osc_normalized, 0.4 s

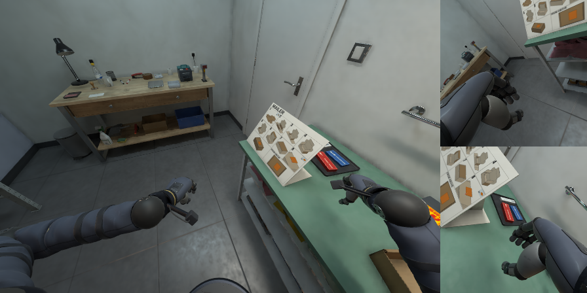R 439 -400 975, 19 -9 -98, 89 -42 21, 42, tips 15 19 125, 21 75 126, 4 75 125, -12 75 121, -27 78 110. L 417 148 924, 24 -5 -97, -95 20 -25, 18, tips 15 -30 124, 21 -63 125, 4 -63 125, -12 -64 122, -27 -66 109. Base. Head 5 42. Camera 129 7 1442, 74 6 -66, 9 -100 0

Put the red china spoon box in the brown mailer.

[0.001, -0.002, -0.003, 0.000, 0.000, 0.000, 0.13, 0.000, 0.000, 0.000, 0.000, 0.000, 0.000, 0.000, 0.000, 0.000, 0.000, 0.000, 0.000, 0.000, 0.000, 0.000, 0.003, -0.004, -0.001, 0.000, 0.000, 0.000, 0.61, 0.000, 0.000, 0.000, 0.000, 0.000, 0.000, 0.000, 0.000, 0.000, 0.000, 0.000, 0.000, 0.000, 0.000, 0.000, 0.626, -0.022, -0.116, 0.000, 0.000]
